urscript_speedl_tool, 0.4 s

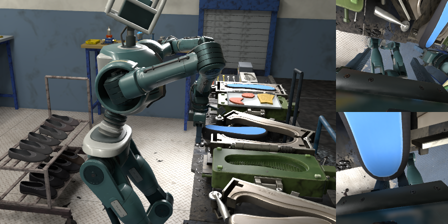R 137 608 1308, 0 100 0, -13 0 -99, 22. L 174 471 1543, -3 91 -40, -6 -40 -91, 101. Base. Camera 743, 1 36 93, 100 -2 0

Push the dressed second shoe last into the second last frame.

speedl(in_tool([0.113, 0.001, 0.000, 0.00, 0.00, 0.00]), a=5) # right
rq_move(205) # right
speedl(in_tool([0.025, -0.006, 0.009, 0.14, -0.27, 0.65]), a=5) # left
rq_move(145) # left
set_base([-0.001, 0.000, -0.001])
